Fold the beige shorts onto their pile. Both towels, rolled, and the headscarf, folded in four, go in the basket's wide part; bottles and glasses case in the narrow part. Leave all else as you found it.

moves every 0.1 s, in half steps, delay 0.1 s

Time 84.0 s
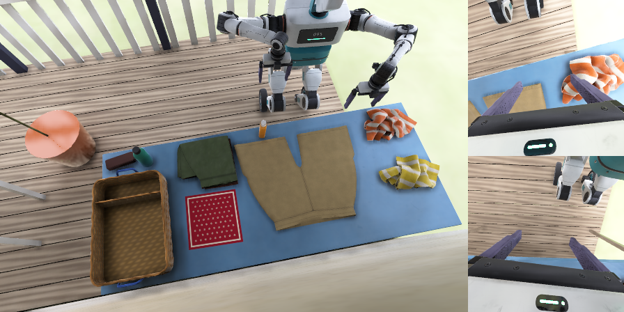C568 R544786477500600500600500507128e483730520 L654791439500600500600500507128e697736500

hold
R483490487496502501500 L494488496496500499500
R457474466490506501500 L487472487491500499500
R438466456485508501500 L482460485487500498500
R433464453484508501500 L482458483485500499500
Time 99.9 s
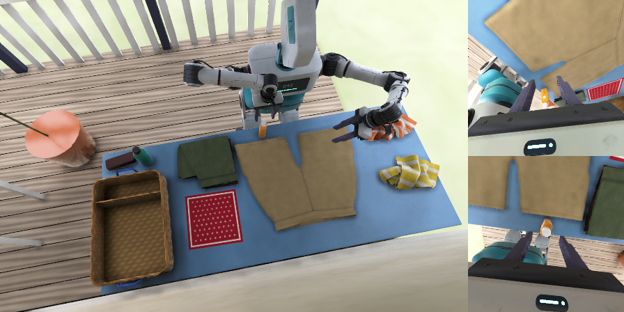C568 R530783415500600500402500483071e456705419 L608770387454588510479500402057e676743437

R500566500
R500564500e514504480
R500564500e517504482
R500566500e519508476
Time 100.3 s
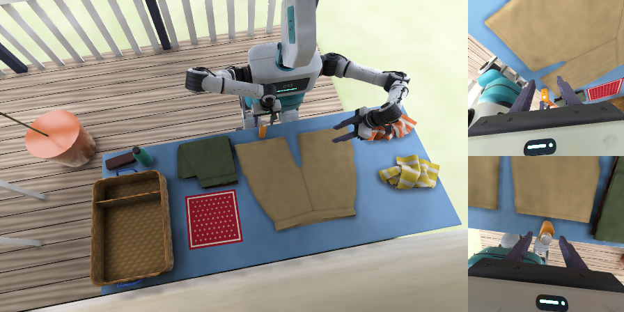C568 R530797415500600501402500483071e459707414 L608770387454588510479500402057e676743437

R500560500e519510476
R500536500
hold
hold
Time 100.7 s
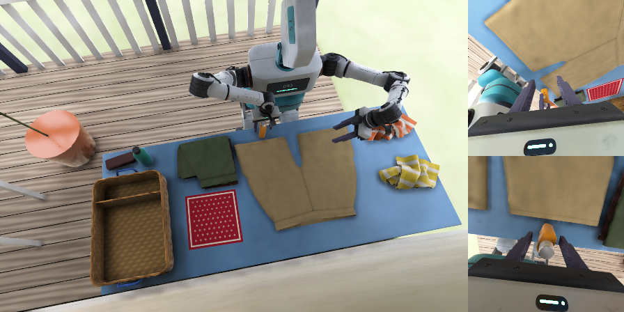C568 R530808415500600501402500483071e462708411 L608770387454588510479500402057e676743437

hold
hold
R500500500500498500495
hold
hold
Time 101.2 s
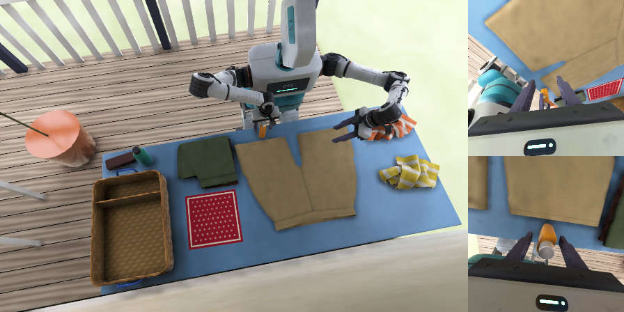C568 R530808415500600500402500482071e462708411 L608770387454588510479500402057e676743437

hold
R500500500500502500495
hold
R500500500500500500495
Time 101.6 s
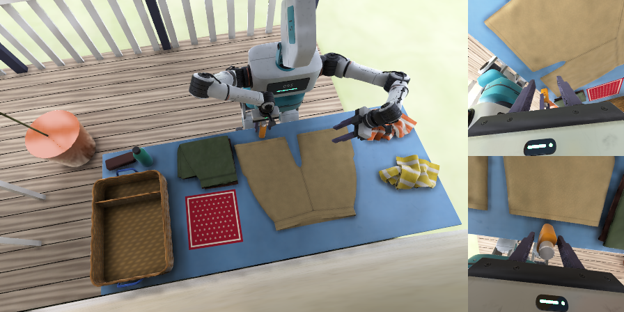C568 R530808415500600500402500483061e462708411 L608770387454588510479500402057e676743437

hold
R500500500500500500495
hold
R500500500500500500495
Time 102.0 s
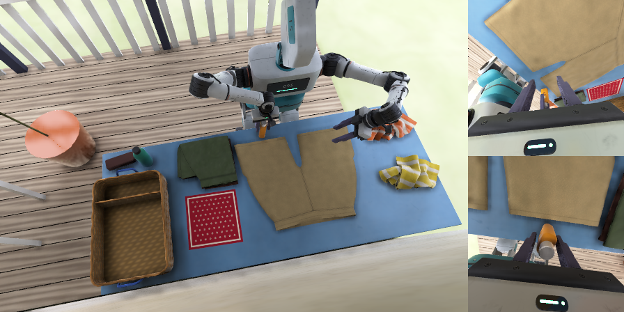C568 R530808415500600500402500482051e462708411 L608770387454588510479500402057e676743437

hold
R500500500500500500495
hold
R500500500500500500495
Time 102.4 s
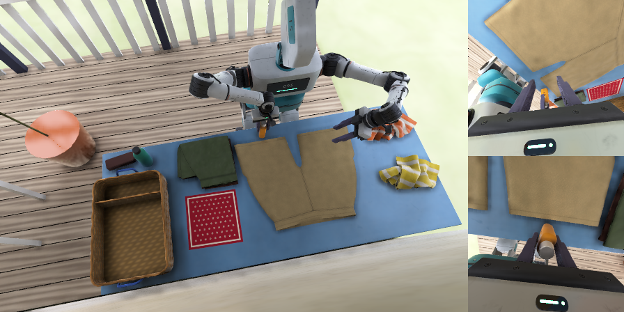C568 R530808415500600500402500482041e462708411 L608770387454588510479500402057e676743437

hold
R500500500500500500495
hold
R500500500500500500495
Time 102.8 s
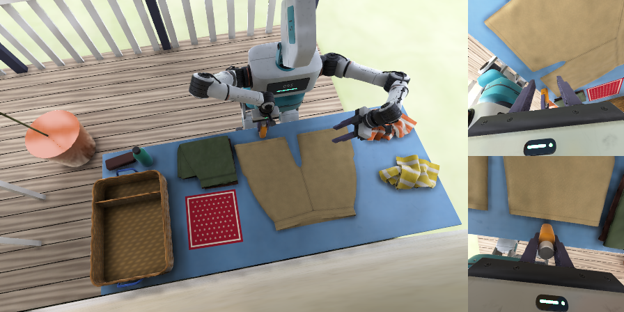C568 R530808415500600500402500482033e462708411 L608770387454588510479500402057e676743437

hold
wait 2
R495472498
R490446495
R488434496
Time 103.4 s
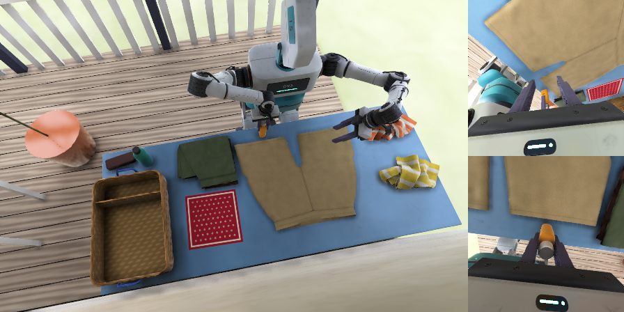C568 R529802414500600500402500482033e458708414 L608770387454588510479500402057e676743437

R485436494
R473448488498498501500
R456460483
R451466481500498500500
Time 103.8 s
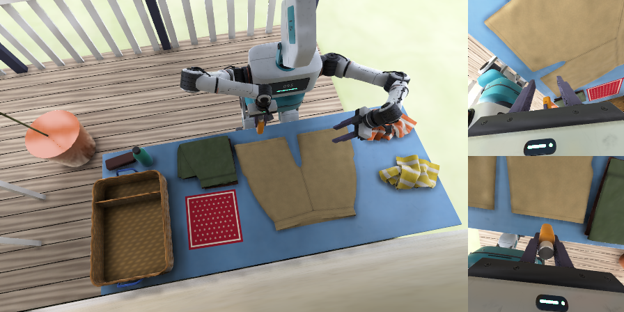C568 R522790412500600500402500481033e448711420 L608770387454588510479500402057e676743437

R449466481500496500500
R450466483501496502500e455538516
R447468482
R436480480501498502500
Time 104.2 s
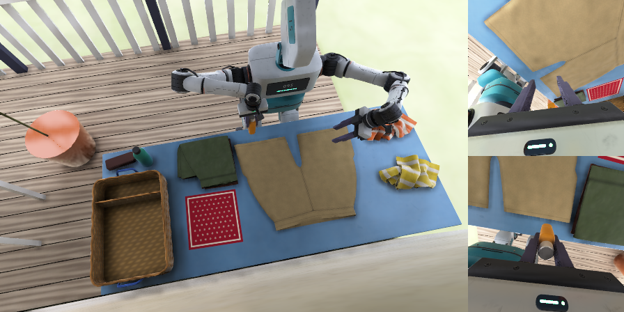C568 R511783408501600500402501479033e437719424 L608770387454588510479500402057e676743437

R423492480498496501500
R416498482
R415500480499498503500
R417500480501498502500
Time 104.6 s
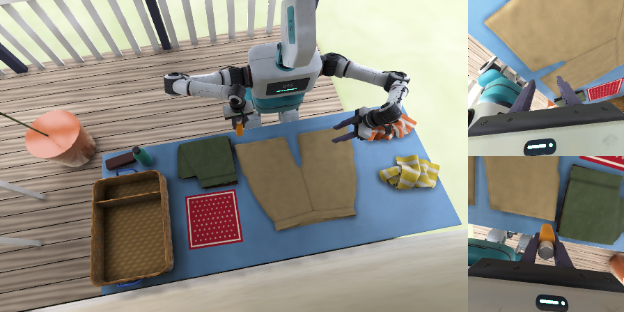C568 R493782404501600500403501477033e426734432 L608770387454588510479500402057e676743437

R415498480501496502500
R415498480
R420498481499498503500e481544532
R435498484e489522529
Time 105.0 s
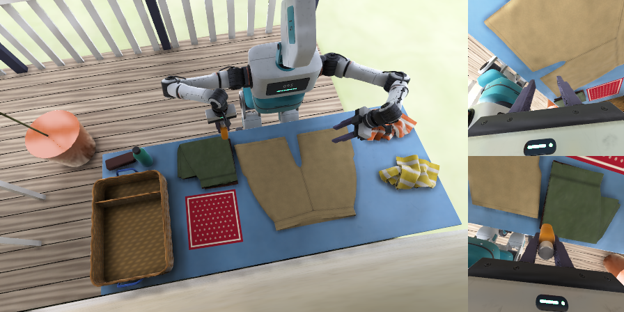C568 R475782399501600500403501475033e420747439 L608770387454588510479500402057e676743437

R460498488e493508522
R483500493e498498511
Re501496502
R500498500
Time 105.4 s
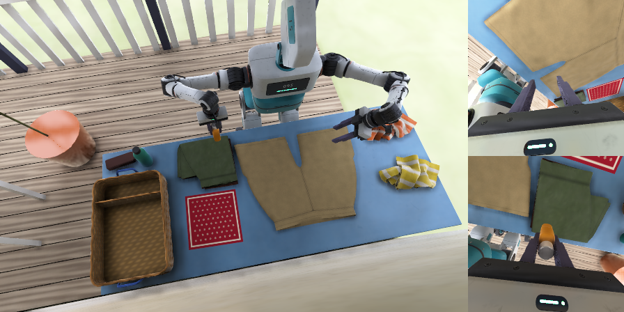C568 R470782398500600500403500475033e419748442 L608770387454588510479500402057e676743437

R500498500500498500500
hold
hold
L500502500
R500500500e500498500 Le501494504
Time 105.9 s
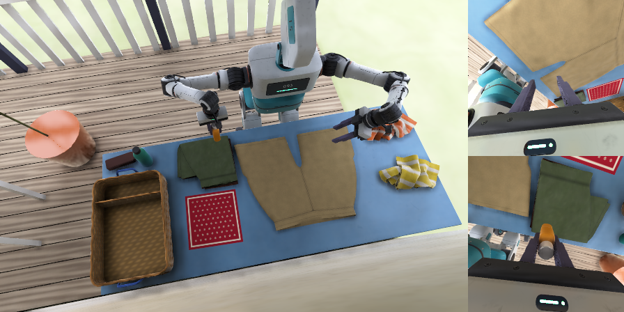C568 R470782398500600500403500474033e419748442 L608770387454588510479500402057e676743437

Re498496501 Le504490505
Re498494501 Le506488504
Re496494501 Le506486504
R500502500e497492503 Le506484506
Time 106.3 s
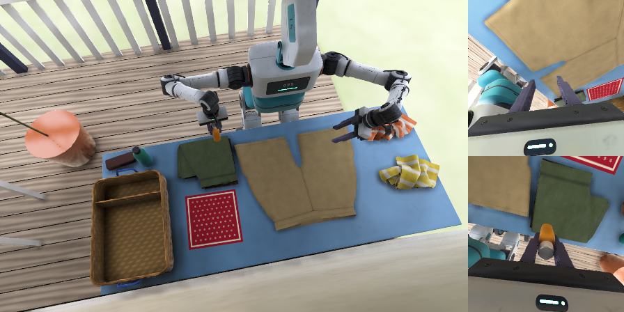C568 R470782398500600500403500474033e418747442 L608770387454588510479500402057e676740438

Re497490503 L500502500e506482506
Re497490503 Le506480506
Re497490503 Le506478506
Re498488505 Le506476506
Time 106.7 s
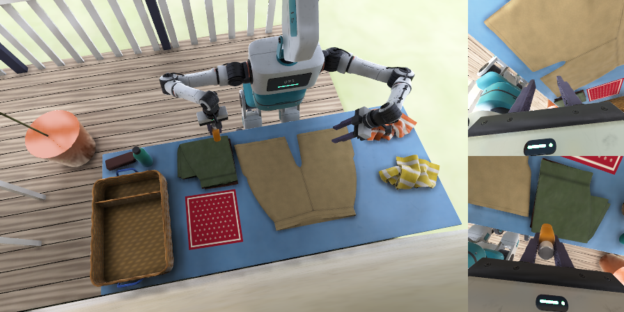C568 R470782398500600500403500474033e418745443 L608770387454588510479500402057e678736439

Re498488507 Le506476506
Re500488506 Le506476504
R500498500e499488504 Le506478504
Re499488504 Le506482504
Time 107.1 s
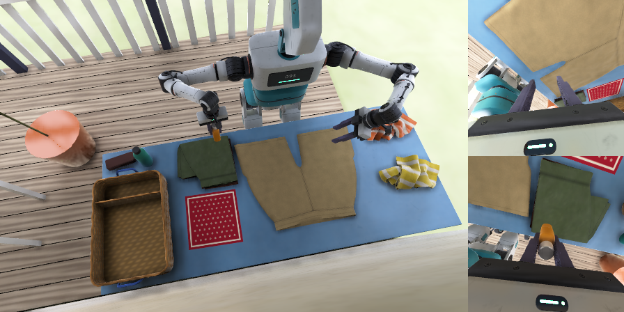C568 R470782398500600500403500474033e418742444 L608770387454588510479500402057e679730440

R501498502e499490504 L502498499e503484503
Re501492502 L500498500e503488503
Le500490500
hold
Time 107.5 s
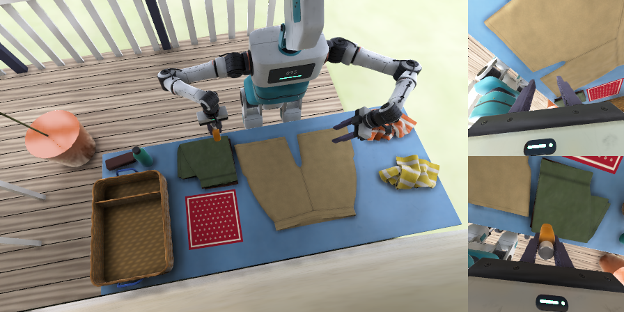C568 R470782398500600500403500474033e418741445 L608770387454588510479500402057e680728441

R500498500 L500498500
hold
hold
hold
R468502492
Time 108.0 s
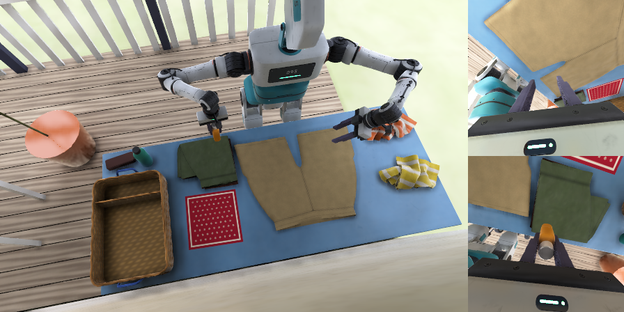C568 R470782398500600500403500474033e418741445 L608770387454588510479500402057e680727441

R433506485500498500500e500540530
R420510483e501532534
R420510483501498502500e498516532
R420510483501496502500e499508528
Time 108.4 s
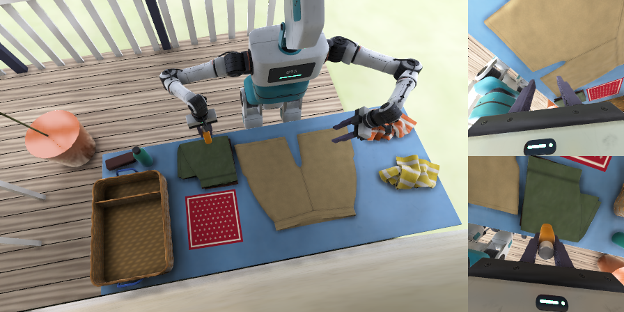C568 R454784394501600500404501473033e418748452 L608770387454588510479500402057e680727441

R420510483501496502500e498504526
R420508483499496503500e498498524
R420508483e496488520
R420508481501498502500e496480512
